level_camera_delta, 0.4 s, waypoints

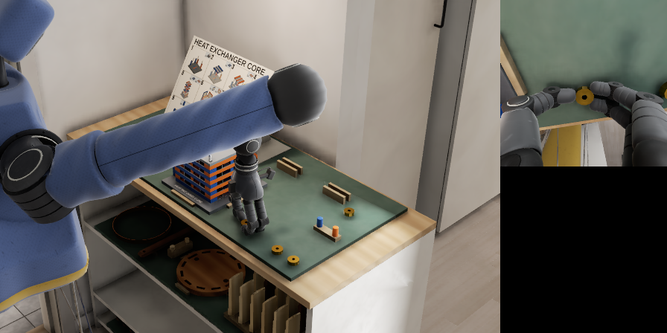R -6 1233 1709, 0 100 -1, 46 -1 -89, 20, tips 0 -23 158, 15 19 160, -15 20 159. Camera 1247, 0 52 85, 100 0 0

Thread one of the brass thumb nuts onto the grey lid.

R500491499501500500485t500505499i500496499m500495499
